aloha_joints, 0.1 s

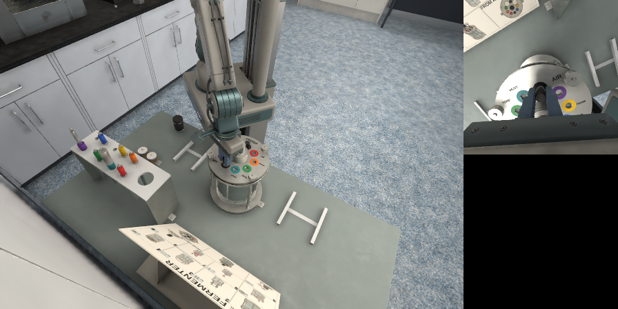R joints -59 26 19 119 -14 38 74, 170 418 248, 0 0 -100, 24 -97 0, 17. Torso joints 590. Base. Camera 343 852 840, -26 -58 -77, -93 38 3
[-1.035, 0.452, 0.332, 2.071, -0.237, 0.656, 1.286, 0.16, 0.590, 0.000, 0.000, 0.000]

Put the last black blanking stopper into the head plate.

[-1.041, 0.466, 0.326, 2.071, -0.244, 0.643, 1.292, 0.00, 0.590, 0.000, 0.000, 0.000]
